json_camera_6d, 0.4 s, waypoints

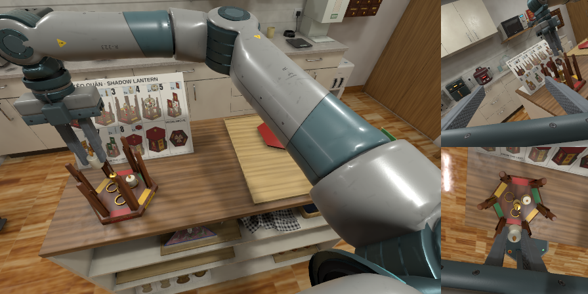R -307 25 487, 1 76 65, 97 -18 19, 27. L -609 160 248, 24 -63 74, 92 40 5, 128. Base. Head -28 45. Camera 582, 0 -71 -70
{"right": {"position": [-0.307, 0.025, 0.487], "rotation": [-0.256, -0.623, 0.739, 0.967, -0.176, 0.187], "gripper": 0.027}, "left": {"position": [-0.609, 0.160, 0.248], "rotation": [0.325, -0.664, -0.674, 0.915, 0.401, 0.047], "gripper": 0.128}, "base": [0.000, 0.000, 0.000], "head": [-0.480, 0.778]}

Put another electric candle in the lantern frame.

{"right": {"position": [-0.305, 0.105, 0.566], "rotation": [-0.256, -0.623, 0.739, 0.967, -0.176, 0.186], "gripper": 0.022}, "left": {"position": [-0.609, 0.160, 0.248], "rotation": [0.326, -0.664, -0.673, 0.915, 0.401, 0.047], "gripper": 0.128}, "base": [0.000, 0.000, 0.000], "head": [-0.480, 0.778]}
